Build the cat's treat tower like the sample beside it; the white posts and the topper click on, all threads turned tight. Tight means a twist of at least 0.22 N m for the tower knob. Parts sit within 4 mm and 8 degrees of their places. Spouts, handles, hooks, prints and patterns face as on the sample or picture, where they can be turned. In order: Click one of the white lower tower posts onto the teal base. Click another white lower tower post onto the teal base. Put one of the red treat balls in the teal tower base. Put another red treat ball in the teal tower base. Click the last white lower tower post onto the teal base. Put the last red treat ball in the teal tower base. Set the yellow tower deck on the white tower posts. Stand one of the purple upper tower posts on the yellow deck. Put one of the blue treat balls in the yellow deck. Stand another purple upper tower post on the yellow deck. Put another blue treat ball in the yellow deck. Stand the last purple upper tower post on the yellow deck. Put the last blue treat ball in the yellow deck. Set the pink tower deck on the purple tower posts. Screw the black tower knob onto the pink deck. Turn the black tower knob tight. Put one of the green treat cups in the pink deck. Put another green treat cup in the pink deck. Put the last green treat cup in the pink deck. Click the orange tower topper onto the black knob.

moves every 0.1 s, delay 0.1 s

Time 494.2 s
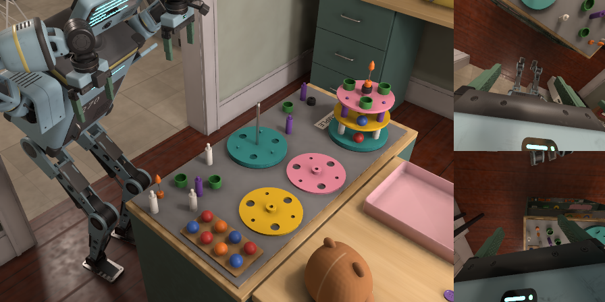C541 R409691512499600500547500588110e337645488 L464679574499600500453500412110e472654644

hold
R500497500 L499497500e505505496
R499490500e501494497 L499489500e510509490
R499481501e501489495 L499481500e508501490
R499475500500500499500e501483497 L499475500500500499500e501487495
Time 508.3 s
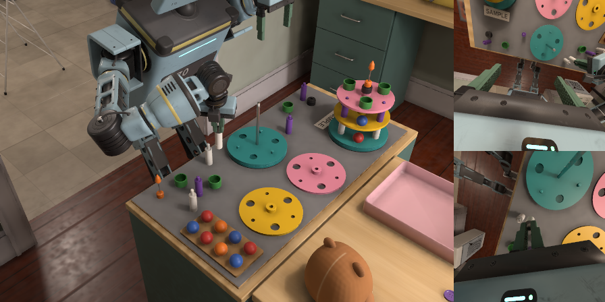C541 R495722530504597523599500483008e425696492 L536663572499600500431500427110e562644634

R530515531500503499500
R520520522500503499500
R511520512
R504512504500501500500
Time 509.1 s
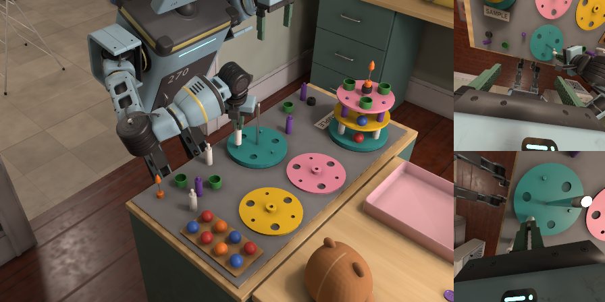C541 R508731544505597524597500477008e440700496 L536663572499600500431499427110e562644634

R499506500499500500500
R499509500
R500510501
R501511501
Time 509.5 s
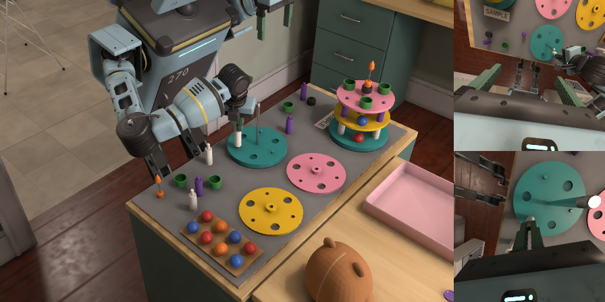C541 R508733544505597523597500477008e439701496 L536663572499600500431499427110e562644634

R500512501
R500511501
R500515501
R500515501
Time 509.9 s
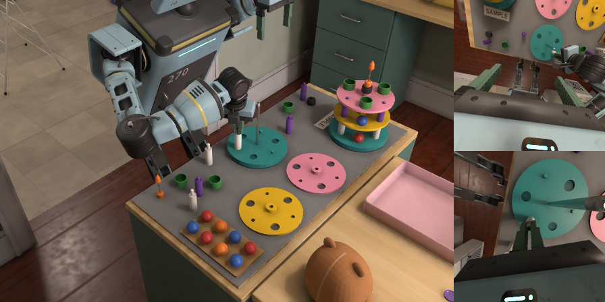C541 R508736544506597522597499477008e439702497 L535663572499600500431499427110e562644634

hold
hold
R500510501
R500506501
R499502501
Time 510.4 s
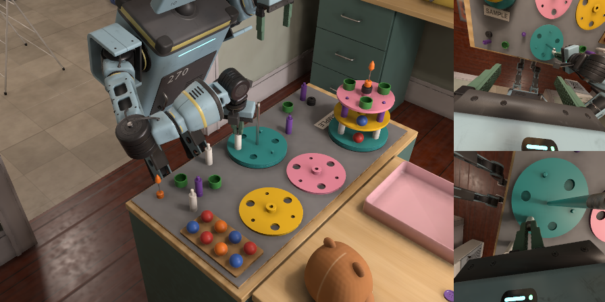C541 R508736544506597523597500477008e439703497 L535663572499600500431499427110e562644634

R499499500
R499498500
hold
hold
hold
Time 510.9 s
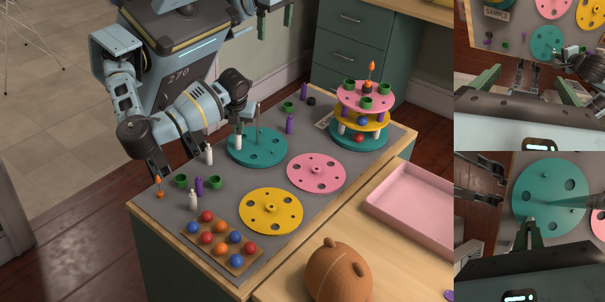C541 R508736544506597523597500477008e439703496 L536663572499600500431499427110e562644634

R499498500500500500524
hold
hold
hold
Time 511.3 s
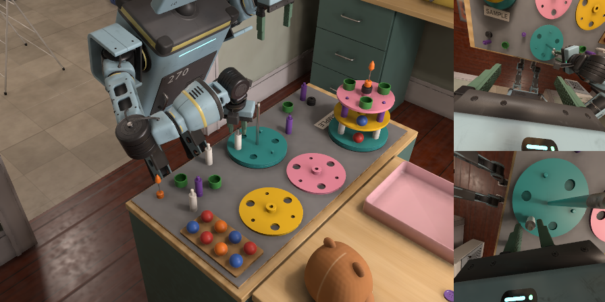C541 R507736544506597523597500477032e439703496 L535663572499600500431499427110e562644634

R499494496
R496484490499498501500
R490479479497497501500
R484481467496496501500
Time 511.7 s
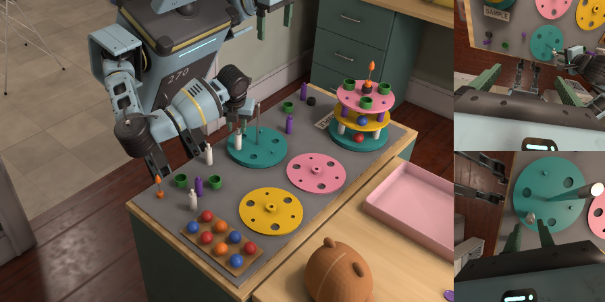C541 R506731541505597522598500479032e438701496 L536663572499600500431499427110e562644634

R479485458496495501500
R477490455496495501500e468484492
R476494455495495501500e465481493
R476496454495495501500e468488496
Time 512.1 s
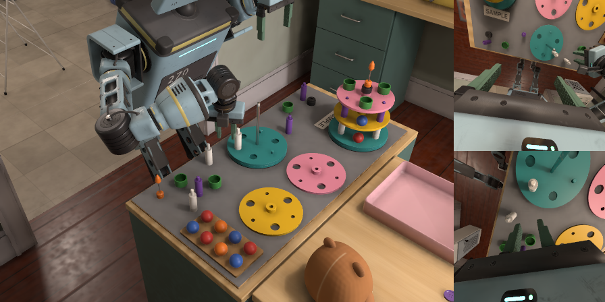C541 R497726523502599516599500485032e427695493 L536663572499600500431499427110e562644634

R476499454495495501500e471495498
R476502454495495501500
R476504454495495500500
R476505454495495500500
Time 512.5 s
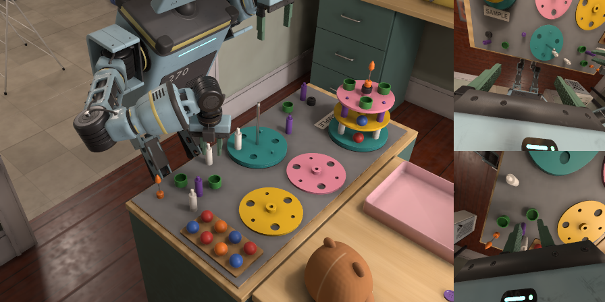C541 R487726503500600509600500493032e414692492 L536663572499600500431499427110e562644635

R477509456495495501500
R478513458495495501500
R482516465496496500500
R488518477497497500500
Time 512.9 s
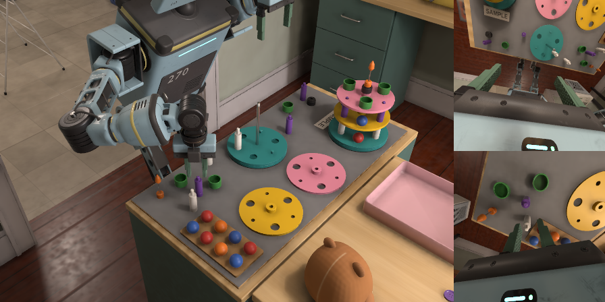C541 R477730485500600503600500500032e404693492 L536663572499600500431499427110e562644635

R494515488498498500500
R498507495
hold
hold
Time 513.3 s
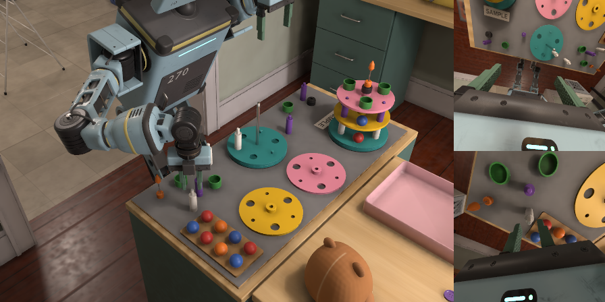C541 R475735480500600500600500503032e400695493 L536663572499600500431499427110e562644635

R500505501
R500511501
R500514500
R500513499
R500509500
